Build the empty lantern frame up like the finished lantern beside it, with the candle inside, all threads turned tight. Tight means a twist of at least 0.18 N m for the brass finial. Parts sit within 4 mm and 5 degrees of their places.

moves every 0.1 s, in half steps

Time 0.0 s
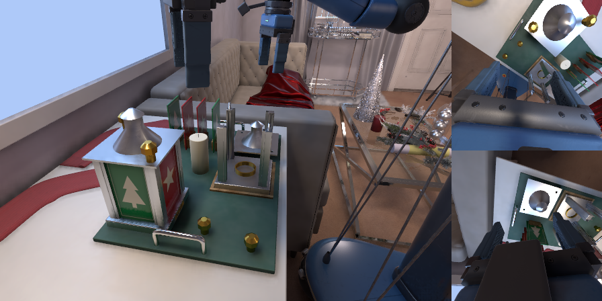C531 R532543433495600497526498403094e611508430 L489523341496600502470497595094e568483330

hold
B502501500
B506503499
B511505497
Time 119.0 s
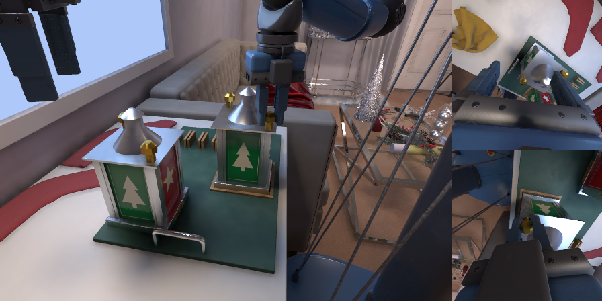C531 R523553366500600500400500494024e586508413 L449523329497600502476497597094e528483313

R500498502500602500500
R500498502500602500500
R500498502500602500500
R500498502500602500500
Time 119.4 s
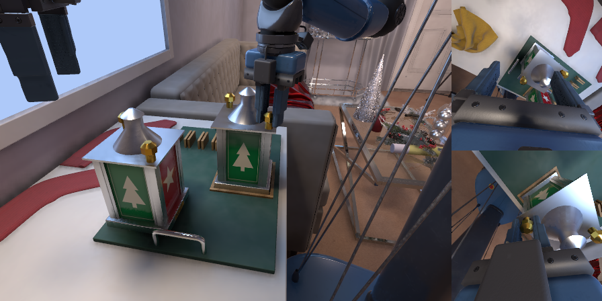C531 R523553366500600500425500566024e586508413 L449523329497600502476497597094e528483313

R500498502500602500500
R500498502500602500500
R500498502500602500500
R500498502500602500500
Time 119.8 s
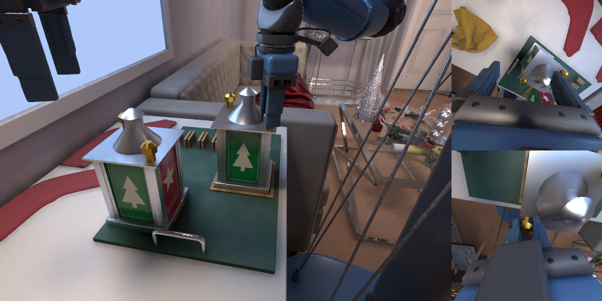C531 R523553366500600500493500600024e587508413 L449523329497600502476497597094e528483313

R500498502500602500500
R500498502500602500500
R500498502500602500500
R500498502500602500500
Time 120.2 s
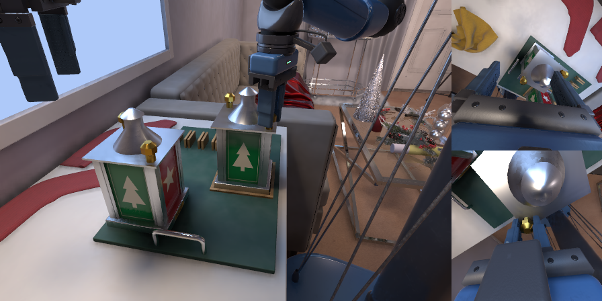C531 R523553366500600500565500576024e587508413 L449523329497600502476497597094e528483313

R500498502500600500500
R500498502500600500500
R500498500500602500500
R500498500500602500500
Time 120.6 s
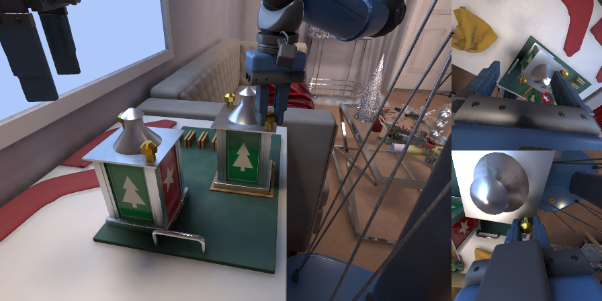C531 R523553366500600500600500509024e586508413 L449523329497600502476497597094e528483313

R500498500500602500500
R500498502500602500500
R500498502500602500500
R500498500500578500500
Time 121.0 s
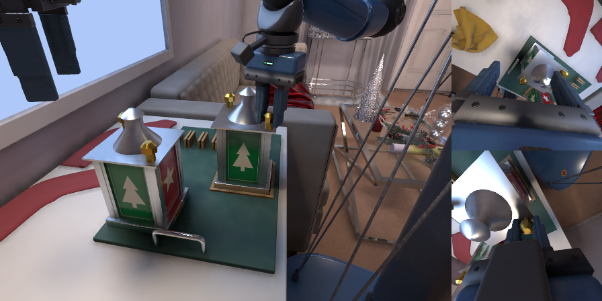C531 R523553366500600500579500438024e586508413 L449523329497600502476497597094e528483313

R500498500500538500500
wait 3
R500498502500500500511
hold
hold
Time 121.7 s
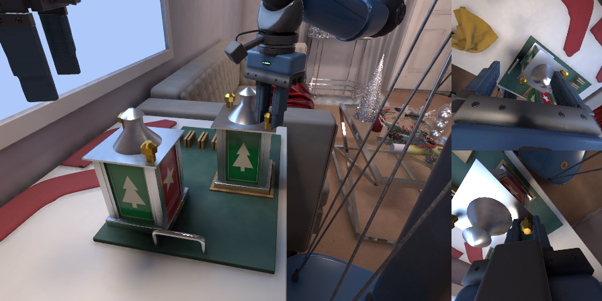C531 R523553366500600500572500431024e586508413 L449523329497600502476497597094e528483313

hold
hold
hold
R502500498500476500500
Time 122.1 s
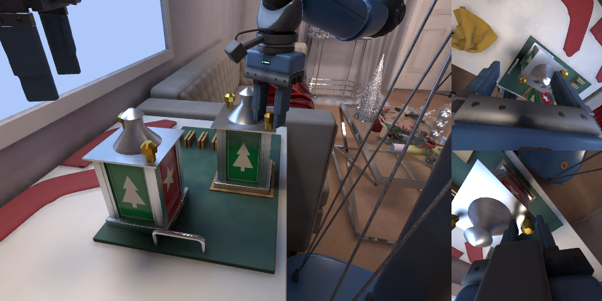C531 R523553366500600500574500433035e586508413 L449523329497600502476497597094e528483313

R502500498500434500500
R500500500500406500500
R500498500500398500500
R500498500500398500500
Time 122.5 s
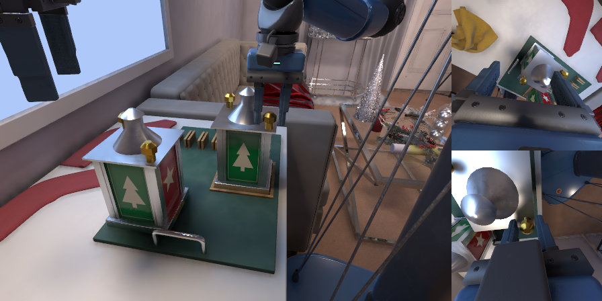C531 R523553366500600500600500496035e586508413 L449523329497600502476497597094e528483313

R500500500500398500500
R500500500500398500500
R500500500500398500500
R500500500500398500500
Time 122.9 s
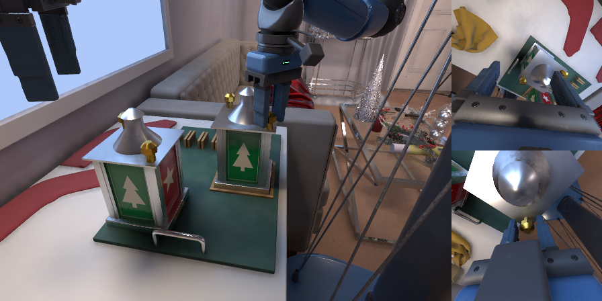C531 R523553366500600500574500568035e586508413 L449523329497600502476497597094e528483313

R502500500500398500500
R502500500500398500500
R500498500500396500500
R500498500500398500500
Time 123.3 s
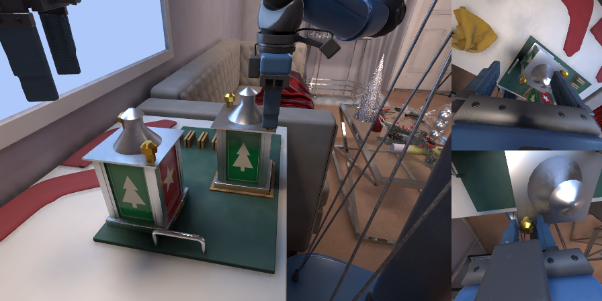C531 R523553366500600500504500600035e587508413 L449523329497600502476497597094e528483313

R500500500500398500500
R500500500502398500500
R500500500502398500500
R500500500500396500500
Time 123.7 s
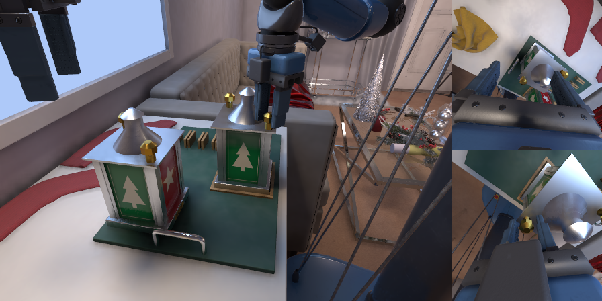C531 R523553366500600500432500573035e586508413 L449523329497600502476497597094e528483313

R500500500500398500500
R502498500500398500500
R502498500500398500500
R500500500500398500500
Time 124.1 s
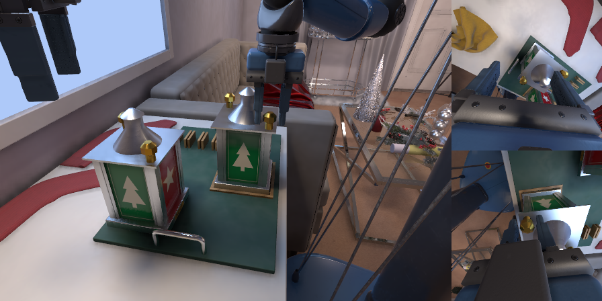C531 R523553366500600500400500504035e587508413 L449523329497600502476497597094e528483313

R500500500500398500500
R500500500500398500500
R500500500500396500500
R500498500500420500500
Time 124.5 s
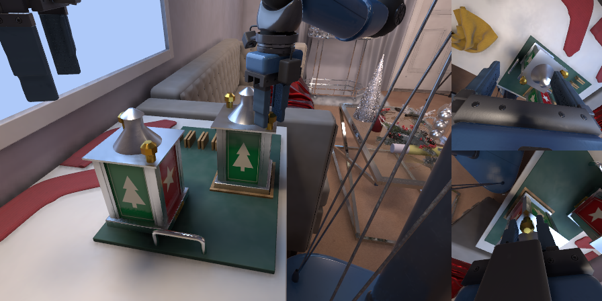C531 R523553366500600500425500434035e586508413 L449523329497600502476497597094e528483313

R500498500500462500500
hold
hold
R502500500500502500480
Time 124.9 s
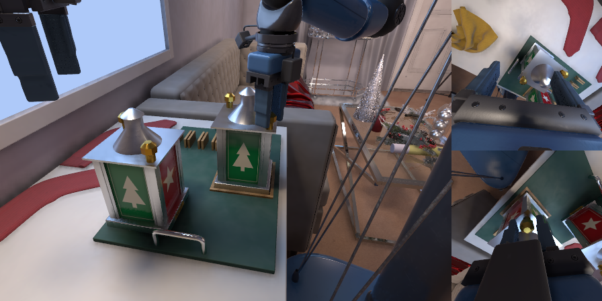C531 R523553366500600500432500427035e586508413 L449523329497600502476497597094e528483313

hold
hold
hold
hold
hold
